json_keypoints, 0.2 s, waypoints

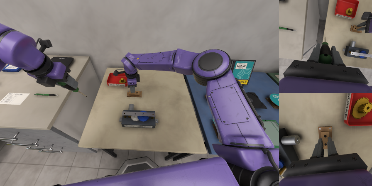R 565 -30 52, 0 0 -100, 100 -5 0, 18. L 460 235 254, 30 -7 -95, -20 -98 0, 35. Base. Head -8 52. Camera 125 -11 575, 61 -9 -79, -15 -99 0
{"right": {"points": [565.6, -30.2, 171.6, 546.6, -29.5, 51.6, 584.2, -31.2, 51.6]}, "left": {"points": [423.4, 242.5, 368.0, 454.4, 207.5, 254.1, 465.4, 261.8, 253.9]}, "base": [0.0, 0.0, 0.000], "head": [-0.146, 0.908]}

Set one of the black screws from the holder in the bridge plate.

{"right": {"points": [567.0, -21.9, 158.2, 548.0, -21.2, 38.2, 585.5, -23.0, 38.1]}, "left": {"points": [423.1, 242.4, 368.4, 455.2, 212.3, 254.4, 464.2, 256.9, 254.3]}}
